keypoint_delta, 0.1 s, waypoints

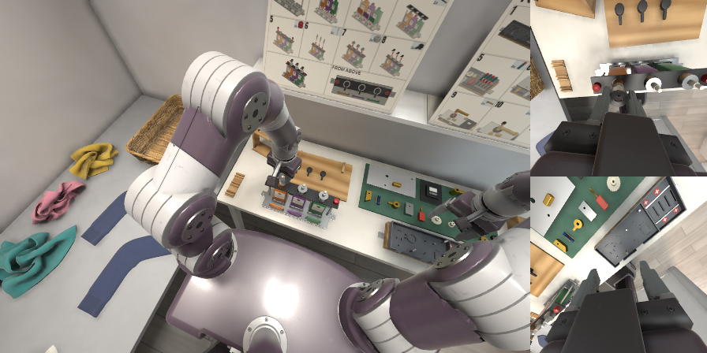R 524 604 195, 0 100 1, 59 1 -80, 74. L 61 627 372, 5 100 7, 81 0 -59, 31. Base. Camera 819, 0 86 51, 100 0 0

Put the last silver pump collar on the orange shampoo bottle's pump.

R500500500501501501501501501 L505523498490499524494499482 B500501500
